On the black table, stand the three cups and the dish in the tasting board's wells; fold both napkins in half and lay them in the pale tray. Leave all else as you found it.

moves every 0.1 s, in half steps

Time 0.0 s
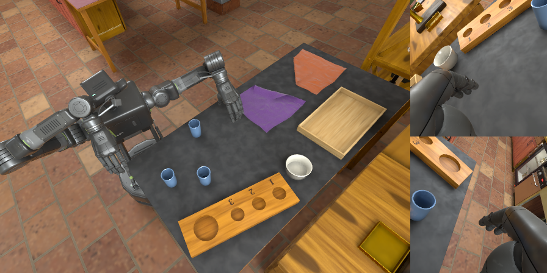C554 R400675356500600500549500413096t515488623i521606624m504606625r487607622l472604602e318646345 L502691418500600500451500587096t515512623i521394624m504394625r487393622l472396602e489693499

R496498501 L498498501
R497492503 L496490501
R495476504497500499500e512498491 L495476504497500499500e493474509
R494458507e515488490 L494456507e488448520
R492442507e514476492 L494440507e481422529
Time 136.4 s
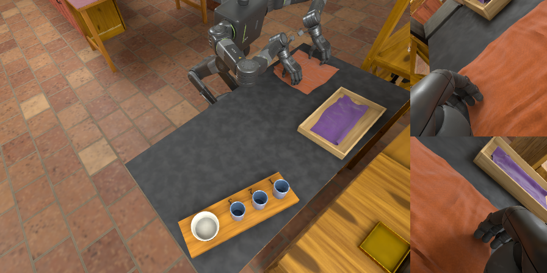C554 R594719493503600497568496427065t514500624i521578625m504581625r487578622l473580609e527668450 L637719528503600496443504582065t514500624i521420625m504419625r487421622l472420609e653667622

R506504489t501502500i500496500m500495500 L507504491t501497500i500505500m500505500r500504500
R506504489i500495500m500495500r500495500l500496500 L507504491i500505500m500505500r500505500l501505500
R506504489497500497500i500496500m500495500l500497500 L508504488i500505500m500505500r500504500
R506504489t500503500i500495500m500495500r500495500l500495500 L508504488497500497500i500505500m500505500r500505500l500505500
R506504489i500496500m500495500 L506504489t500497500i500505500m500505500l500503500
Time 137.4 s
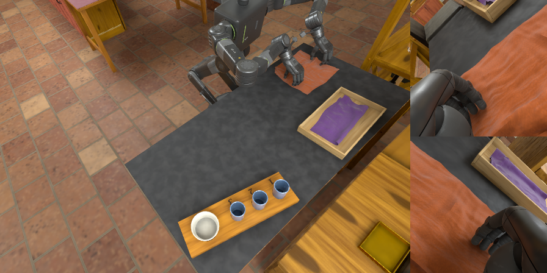C554 R597719490504600496568495427059t515493623i521566625m504566625r487565622l472568609e526668450 L640719524503600496443505582054t515504624i521435625m504434625r487435622l472433609e654667620

R506504489497500497500t500504501i500495500m500495500l500496500 L507504491495500498500t501494501i500501500m500501500r500505500l500505500
Rt501508502i500499500m500499500r500496500l500496500 L507504491t501487501i500503499m500501499
Rt501517503i500497499m500499499 Lt501477502i499506498m500502499
R500504496t501527502i500493497m500497498l500498500 Lt501470500i499509497m500504498
Rt501525503i500494498m500497499 L503506497t501477501i500505498m500502499
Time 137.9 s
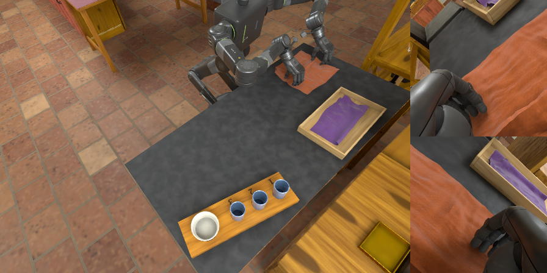C554 R598719489504600496568494427054t515493624i521560624m504562624r487560622l472562609e526668450 L640719523503600495443506582045t514500625i520443623m504438624r487440622l472438609e654668620

Rt501527502i499494498m500497499 Lt502476499i500504498m500502499r500501500l500501500
Rt501524500m500498499r500499500l500499500 Lt501506500i501497503m500502502r500505500l500505500
Rt501523500 Li500496503r500505500
Rt501495499i501506503m500501502r500497500l500497500 Li500498503m500502502r500506500l500505500
Ri501504503m500499502r500494500l500495500 Li500504500m500505500r500506500l500505500
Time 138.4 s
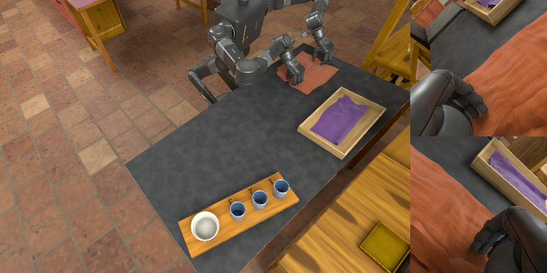C554 R598719489504600496568495427040t514503625i520556623m504559624r487559622l472561609e526667450 L641719523504600494443507582040t514496625i521442625m504441626r487445622l472443609e654668619

Ri501502503r500494500l500495500 Li500505500m500506500r500506500l500505500
Ri500497501m500496501r500494499l501494500 Li500506500m500506500r500506500l501505500
Ri500495500m500495500r500494499l501494500 Li500505500m500506500l501505500
Ri500493499m500495500r500494500l500494500 Li500506499m500506499
Ri500493499m500494499l500495500 Lt500501500
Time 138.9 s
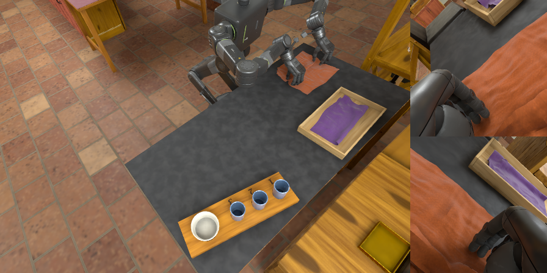C554 R598719488504600496568494427042t515498624i521555626m504554625r487549622l472552609e526668449 L641719522504600494443507582033t515498625i521450625m504450626r487453622l473450609e654667619

Ri500494500m500495500 Lt501492500i500505498m500502499
Ri500495499m500495500 Lt500502499i500501499m500502500
Ri500496499m500496500 Lt500497500i500501500
Rt501509501i499497499m500499499 Lt501493500
Rt500502500i500500501m500498500 Lt501491500
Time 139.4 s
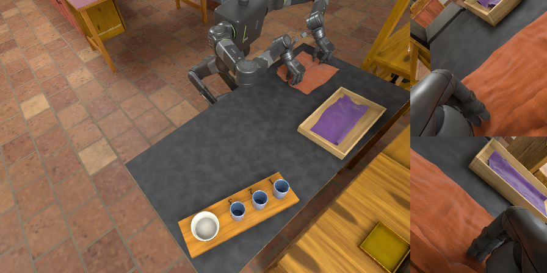C554 R598719488505600496568494427034t515499624i521547624m504548625r487547622l472549609e526668450 L641719523504600494443507582029t514497624i521453625m504453625r487453622l473451609e654668620

Rt500505500i500499500 Lt501488500
Rt500505500 Lt501483500
Rt500509500i500499500 L502508499t501481500i500502500m500501500
Rt501513500 Lt502473498i499506498m500503499
Rt501517500 Lt501478498i500503499m500502499
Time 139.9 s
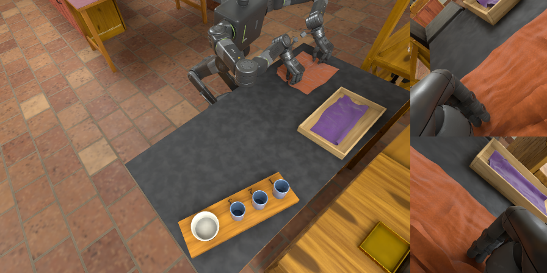C554 R598719489504600496568494427029t514502624i521546624m504547625r487547622l472549609e526668450 L640719523503600495443506582022t514491625i521455624m504454625r487453622l473451609e654668620

Rt501524499i500497499m500498499 Lt502472496i499505498m501503498
Rt501519500i500501500m500499500 Lt503471493i499507497m501504498
Rt501526498i499497499m500497499 Lt502474494
Rt501517499i500502501m500501500
Rt501524498i500499500m500499499 Lt502480494
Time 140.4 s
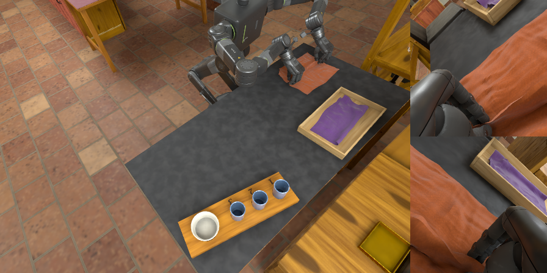C554 R598719489504600496568494427013t514516625i520543623m504544625r487547622l472549609e526668450 L640719523504600494443507582000t515471624i519457623m505457624r487453622l473451609e654668620

Rt501512499i501503501m500501500 Lt502480494
Rt501520497i500498499m500499499
Rt502526494i499495497m500497498
Rt503529493i499492496m500496498
hold
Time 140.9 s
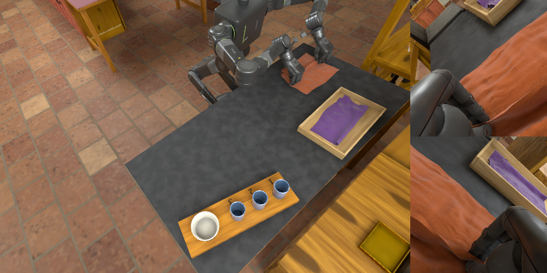C554 R598719489505600495568493427000t515530623i520543623m504544623r487547622l472549609e526668450 L640719523504600494443507582000t515471624i519457623m505457624r487453622l473451609e654668620

Rt502519494
Rt502519494
R501506497i497494497
hold
Rt502520493 L503508501
R500508496i496494497
Rt503519494
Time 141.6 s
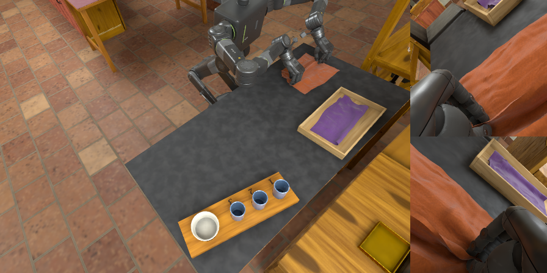C554 R598719489505600495568493427000t514532623i522544623m504544624r487547622l472549609e526668450 L640719523504600494443508582000t515471624i519457623m505457624r487453622l473451609e654668620

L504510499
Rt503519494i499492496
hold
Ri499491496
hold
R500506496i497492496 L504506500
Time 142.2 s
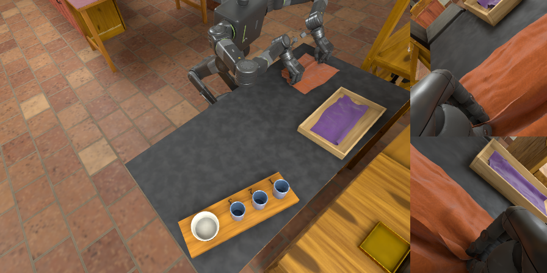C554 R598719489505600495568493427000t514532623i523542623m504544624r487547622l472549609e526668450 L640719523504600494443507582000t515471624i519457623m505457624r487453622l473451609e654668620

R500496496i496494497 L503496501
R501480497 L502482499
R500462500i497494497 L500464500
R497448503i499492496 L498448501
R495450504 L495448504e498470505
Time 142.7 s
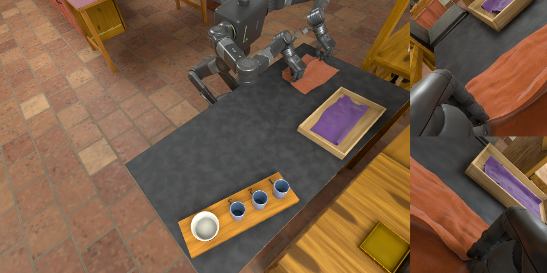C554 R598714488505600495568493427000t514532624i521543623m504544624r487547622l472549609e526665450 L641714523504600494443507582000t515470624i519456623m505457624r487453622l473451609e654666620

R495460504 L495460504
R499476503i496495497 L496478501
R498492501
Ri497493496
hold
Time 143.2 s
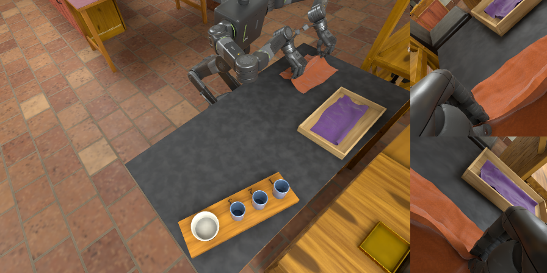C554 R598709489505600495568493427000t513534623i518546624m503545624r487547622l472549609e526661450 L641709523504600494443507582000t515470624i519456623m505457624r487453622l473451609e653662620

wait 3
R497500499
hold
R497500499
hold
hold
R497486497 L499484496
R494468491503500501500 L497468493
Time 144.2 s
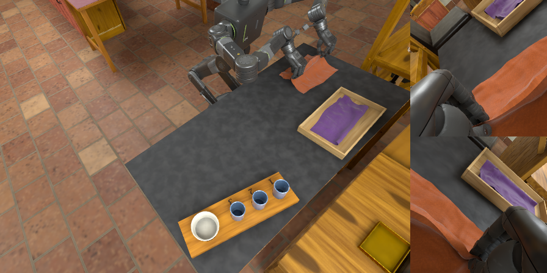C554 R598707488505600495568493427000t513534623i518546624m503545624r487547622l472549609e526661450 L641707523504600494443507582000t515470624i519456623m505457624r487453622l473451609e653662620

R494440485503500503500 L497442486503500501500
R491420478503500503500 L496424484505500502500
R492404469504500505500 L493406477506502504500
R492400458506498504500 L491402471506500504500
R494410440506492504500 L484410459506494504500e490442437
